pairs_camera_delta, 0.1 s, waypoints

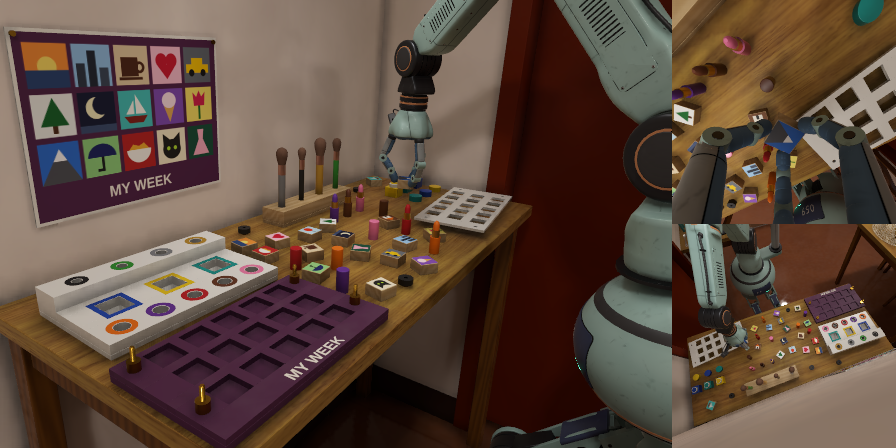R 156 -103 1126, -5 94 34, 99 10 -13, 36, tips 0 -24 146, 24 13 147, -24 13 147. Base. Camera 370, 4 -94 -33

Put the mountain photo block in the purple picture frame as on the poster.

position x=-24 y=+18 z=-56 rotation rx=+0.0 ry=-12.6 rz=-4.4 grip=-15 thumb thumb_x=+0 thumb_y=+3 thumb_z=-1 index index_x=-7 index_y=-3 index_z=-2 middle middle_x=+7 middle_y=-3 middle_z=-2
